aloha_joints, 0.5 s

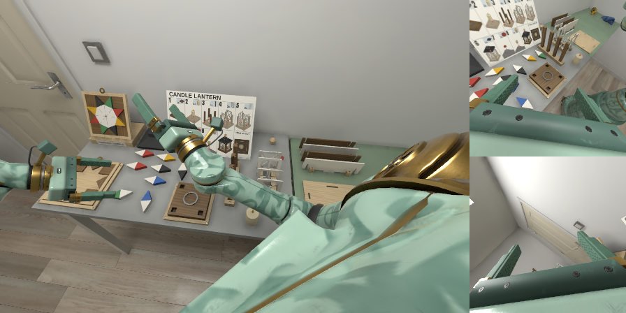R joints 10 17 -30 118 -61 -36 -47, 513 -148 1271, 93 6 37, 31 -67 -67, 110. L joints 62 12 -53 38 -103 94 -119, 557 44 1084, -14 -81 -58, -98 17 -1, 110. Torso joints 509. Base. Head -38 49. Camera 85 -48 1544, 52 -40 -76, -61 -79 0
[1.088, 0.206, -0.933, 0.662, -1.802, 1.648, -2.074, 1.00, 0.172, 0.291, -0.515, 2.054, -1.066, -0.634, -0.826, 1.00, 0.509, 0.000, 0.000, 0.000, -0.661, 0.856]

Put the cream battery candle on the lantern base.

[1.088, 0.206, -0.933, 0.660, -1.802, 1.648, -2.075, 1.00, -0.246, 0.215, -0.441, 2.072, -0.689, -1.198, -1.149, 1.00, 0.509, 0.000, 0.000, 0.000, -0.659, 0.855]
